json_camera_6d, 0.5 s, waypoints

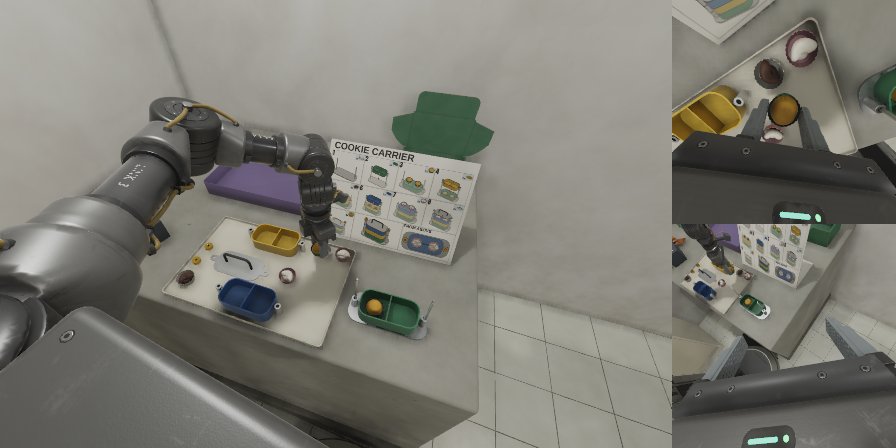R 447 99 297, -30 2 95, 90 -31 30, 110. L -47 63 797, 0 69 73, 48 64 -60, 42. Base. Camera 710, 0 -69 -73
{"right": {"position": [0.447, 0.099, 0.297], "rotation": [-0.303, -0.950, -0.075, 0.903, -0.311, 0.296], "gripper": 0.110}, "left": {"position": [-0.047, 0.063, 0.797], "rotation": [0.875, -0.351, 0.333, 0.484, 0.638, -0.599], "gripper": 0.042}, "base": [0.000, 0.000, 0.000]}

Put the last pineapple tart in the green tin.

{"right": {"position": [0.446, 0.099, 0.297], "rotation": [-0.303, -0.950, -0.075, 0.903, -0.311, 0.296], "gripper": 0.110}, "left": {"position": [0.107, 0.148, 0.713], "rotation": [0.885, -0.340, 0.318, 0.465, 0.646, -0.605], "gripper": 0.041}, "base": [0.000, 0.000, 0.000]}
